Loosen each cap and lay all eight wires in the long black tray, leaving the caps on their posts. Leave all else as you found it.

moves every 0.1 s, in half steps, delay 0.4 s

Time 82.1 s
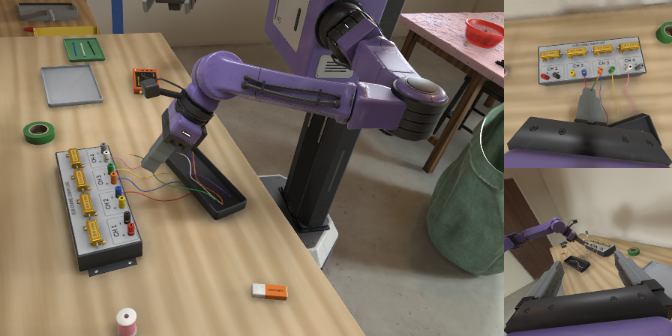C540 R463603517495507400401515506094e492566645 L475635402450584481485513598000e586587404

L538514576481546494500
L539516574481546494500
L536520571484544493500
L530534559487534494500
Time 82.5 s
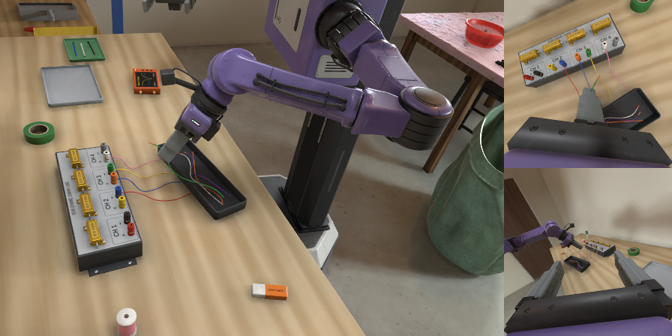C540 R463603517495507400401515506094e492566645 L481638415449585485513524596000e591592405

L522548545493522497500
L515556526
L508554512
L505538504
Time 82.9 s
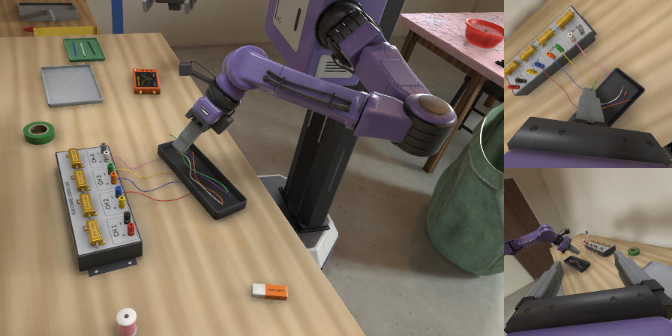C540 R463603517495507400401515506094e492566645 L487640427449585489536533587000e595595407

L502522501
hold
hold
hold
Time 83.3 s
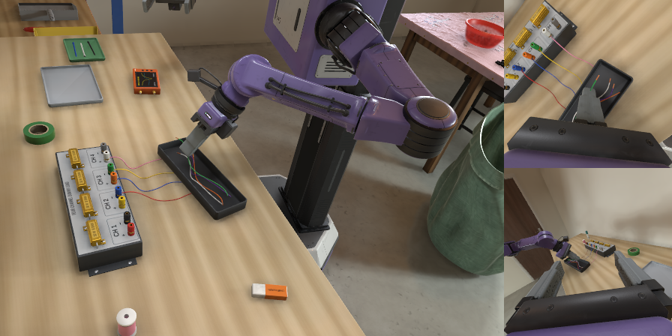C540 R463603517495507400401515506094e492566645 L489648431449586491542534584000e595596407

hold
hold
hold
L499500502500500500518
